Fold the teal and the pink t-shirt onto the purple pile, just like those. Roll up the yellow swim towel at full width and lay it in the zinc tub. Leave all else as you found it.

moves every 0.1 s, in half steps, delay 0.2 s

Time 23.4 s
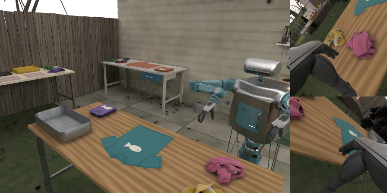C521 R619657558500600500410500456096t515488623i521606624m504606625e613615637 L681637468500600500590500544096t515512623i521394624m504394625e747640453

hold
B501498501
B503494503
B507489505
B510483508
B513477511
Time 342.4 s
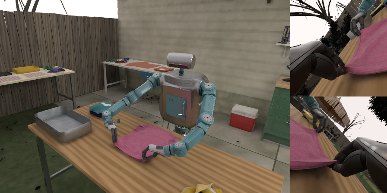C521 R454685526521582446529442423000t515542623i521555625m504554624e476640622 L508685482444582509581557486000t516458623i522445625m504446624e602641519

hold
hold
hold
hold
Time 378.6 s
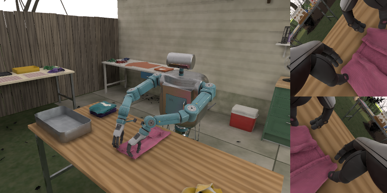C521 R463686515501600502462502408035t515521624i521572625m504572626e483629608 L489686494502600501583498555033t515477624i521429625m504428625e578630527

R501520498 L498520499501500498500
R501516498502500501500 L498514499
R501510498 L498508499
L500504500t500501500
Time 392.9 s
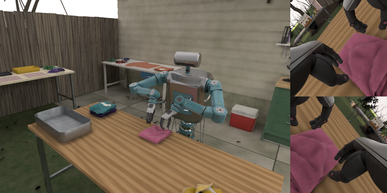C521 R515673576498600495462495408033t515523624i521571625m504571625e482632661 L541673554496600497583505555033t515477624i521429625m504429625e629634535

R459506448502500499500 L457506450503500497500
R461510449502500499500 L458510452
R464512454502500499500 L463512456501500498500
R470512460502500499500t501499500i500501500 L467512463501500498500
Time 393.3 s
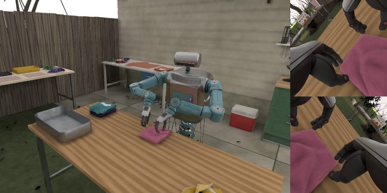C521 R506674565499600498462498408034t515523624i521571625m504572625e483631655 L532674543498600499583502555035t515478624i521428625m504428625e624633536

R477510470502500499500 L475510472502500499500
R485508481502500501500 L483506480502500499500
R492504491 L493504489
hold
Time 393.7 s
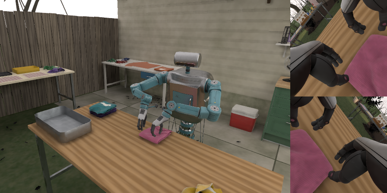C521 R501676558500600500462500408035t515522624i521572625m504572625e485631650 L527676537500600500584500555035t515478624i521428625m504428625e620633537

hold
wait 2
R500504500 L500504500
R499510498 L499510498t500501500i500499500
R497518495e502500499 L497518497
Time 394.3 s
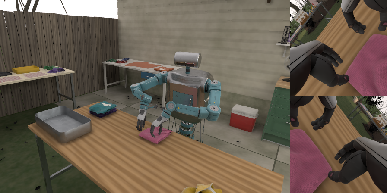C521 R500676558500600500462500408035t515522624i521572625m504572625e486631650 L526676537500600500584500555035t515478624i521428625m504428625e619633537

R497524495 L497522497
R497528497 L497526497
R499530498 L497532497
R499530498 L498532499
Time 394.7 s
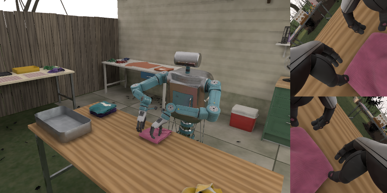C521 R500680557500600500462500408035t515522624i521572625m504572625e486632650 L526680536500600500584500555036t515479624i521427625m504428625e619635538

R500532500 L500530500e499508502
R502528501 L500528500
R500524500 L500524500
R500518500 L500518500
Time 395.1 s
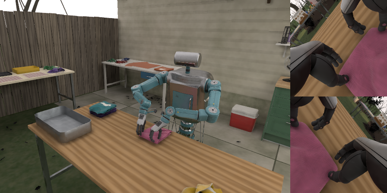C521 R500687557500600500462500408035t515522624i521572625m504572625e488635650 L525687536500600500583500555036t515479624i521427625m504428625e619637539

R500512500 L500512500
L500508500
Rt500499501
hold
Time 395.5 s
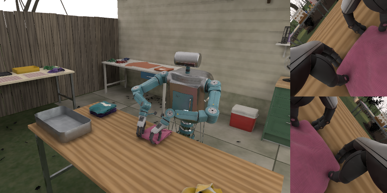C521 R500690557500600500462500408035t515522624i521572625m504572625e488636650 L525689536500600500584500555036t515478624i521427625m504428625e619638539

Lt501501501
hold
Rt500503500i500498500m500499500 Lt501499500i500501500m500501500
R499506502t500508498i500495499m500497499 Lt501494499i500504499m500503499
Rt501511498i500493499m500496499 L502506501t501498500i500501500m500501500
Rt501508498i500495499 Lt501494499i500503499m500502499
Rt501503500i500498500m500499500 Lt501491498i500505499m500502499
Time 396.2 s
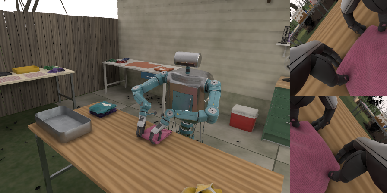C521 R500690557500600500462500408030t515525624i521569625m504570625e488636650 L525689536500600501584500555032t515477624i521430625m504430625e619638539

Rt500502500i500499500m500499500 Lt501489498i500506499m500503499
Rt500502500 Lt501490498i500505499m500503499
Rt500504499i500497499m500498500 Lt501492499i500504500m500503500
R499504502t501509498i500495499m500497500 L500504500t501493499i499504500m500503500
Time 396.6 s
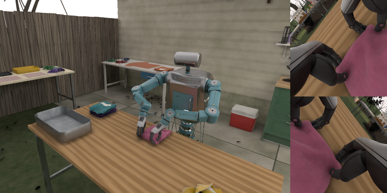C521 R500690557500600500462500408023t515529623i521566625m504568624e488637650 L526690536500600501584500555022t515470623i521434624m504432624e619638539

Rt501509498i500494499m500497500 Li499504499m500503500
Rt501508498m500497499 L502504501t500494499i500505499m500504500
Rt500506499i499496499m500497499 Lt500494499
R499502502i499496499 Li500504500m500503500
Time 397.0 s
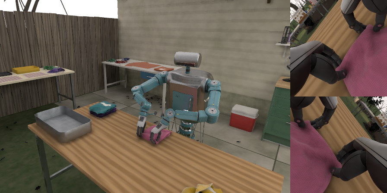C521 R500690557500600500462500408013t516535622i521562624m504565624e488637650 L526690536500600500584500555013t516464622i520437624m504435624e619639539

Rt500505499m500498500 Lt500495498i500504499m500503499
Ri500496499m500498500 L502504501t500495499i500505499
R500502500t500505499i500495499m500498500 Lm500503500
Rm500498500
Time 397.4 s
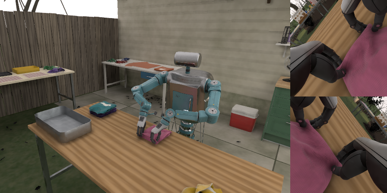C521 R500690558500600500462500408009t516538622i521561624m504563624e488637650 L526690536500600500584500555008t516461622i521439624m504438624e619639539

R501502502i500495499m500498500 L502504501t500495499i499505499m500503500
Rt500506499i500494499m500497500 Lm500503499
Rt500506498 Lt500494498i500506498m500504499
Rm500497499 L502504501
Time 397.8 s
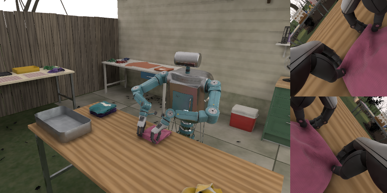C521 R500690558500600500462500408008t516538622i521561624m504561624e488637651 L526690536500600500584500555006t516461622i521440624m504439625e620639539

Rt500507498i500493498m500497499 Li500506498
Rm500497499 L504504501
R501504502 Lt500494498
Ri499493498m500497499
hold
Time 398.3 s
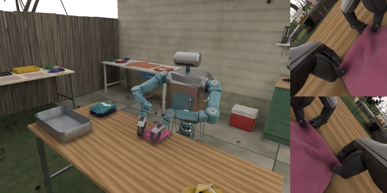C521 R500690558500600500462500408006t516539623i521560625m504560624e488637651 L526690537499600500584500555005t516460622i521440624m504440625e620639539

hold
L502504501
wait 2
R501492502 L504494501
R503480505498500499500 L505482504498500501500
R505462506496500501500t501508498 L505462504497500503500
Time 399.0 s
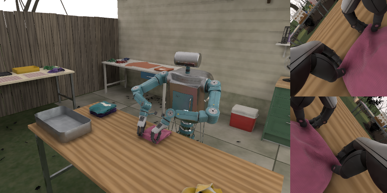C521 R501689558500600500462500408006t516539623i521560625m504560624e488637651 L526689537500600500584500555005t516460622i521440624m504441625e620639539

R504448507493500502500i500493498m500497499 L507448506496500505500m500503499
R506436508493500504500e485472510 L506436508496500507500t500494498i500505499
R508432509493500504500m501496499e485468510 L508432509495500509500
R508428509491500503500t500508497i500492497 L508428507493500508500
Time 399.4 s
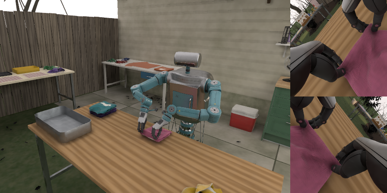C521 R502679560498600495462495408005t516539623i521559625m504559624e485633653 L528679538496600497584505555004t516460622i521441624m504441624e622636537

R507428506488500505500t500509497 L508428507493500508500t500493498i499506498e508468488
R506430508488500505500 L507430506493498508500
R507430506488500505500 L508430507493500510500
R508428507488500505500 L509428505492500512500m500503499
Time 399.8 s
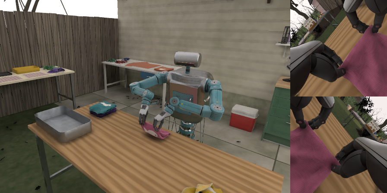C521 R503664561495599487462486408005t516539623i522559625m505559625e482628655 L529664539489599493583513555004t516460622i521442624m504442624e624630535

R507428506488500507500 L510428503492500512500
R505430506486500506500 L508430502492500512500
R503432503486500504500e493472504 L506432502492500512500e509472492
R502432499486500504500e493470502 L505432497492500512500e509470492
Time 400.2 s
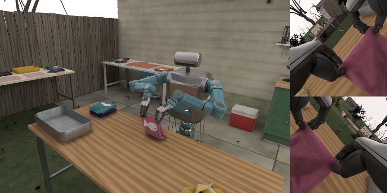C521 R504649562491597478463476410005t516539623i522559625m505559625e481623657 L530649540480597487581524554003t516460622i521442624m504442625e627625533

R501432496486500506500e496472499 L504432495492500512500e506472493
R498432491486500506500 L498432491492500514500
R493432488486500506500 L496432486490500514500
R491432483486500506500 L493432481490500514500
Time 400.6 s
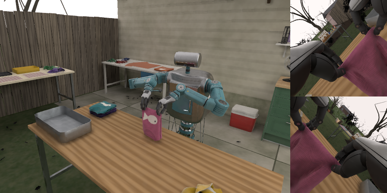C521 R504632560486593467464464414005t516539623i522559625m505559625e480617656 L530632539470593480578536552003t516460622i521442624m504442624e628619531

R489434480486500506500 L492434479492500514500
R489442482486500506500 L490442478492500512500
R489450482486500504500 L491450481493500510500
R491462487491500503500 L492462485493500508500
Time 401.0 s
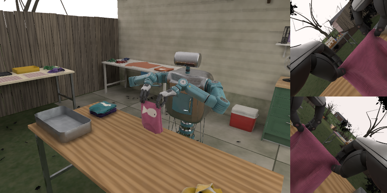C521 R502620556483589459466455417005t516539623i522559625m505559625e480613655 L528620535462589475574545549003t516460622i521442624m504442624e628615531

R493474489493500504500 L495474490496500505500
R497488495 L498488493
L499496498499500502500
R500500500
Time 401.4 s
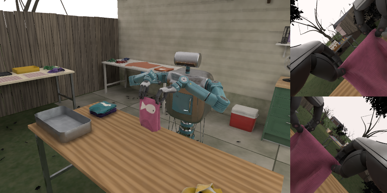C521 R501614554481587454467450420005t516539623i522558625m505559625e481612654 L527614532459587473573549548003t516460622i521442624m504442624e627614531

hold
hold
hold
hold
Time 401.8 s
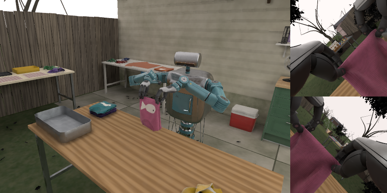C521 R501614554481586454467450420005t516539623i522558625m505559625e481612654 L527614532458587473572550548003t516460622i521442624m504442624e628614531

hold
hold
hold
hold
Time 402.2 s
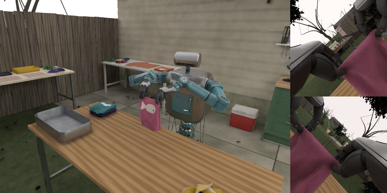C521 R501614554481586454467450420005t516539623i522558625m505559625e481612654 L527614532458587473572550548003t516460622i521442624m504442624e628614531

hold
hold
hold
hold
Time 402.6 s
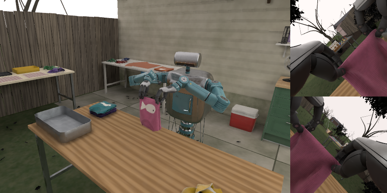C521 R501614554481586454467450420005t516539623i522558625m505559625e481612654 L527614532458587473572550548003t516460622i521442624m504442624e628614531

hold
hold
hold
hold
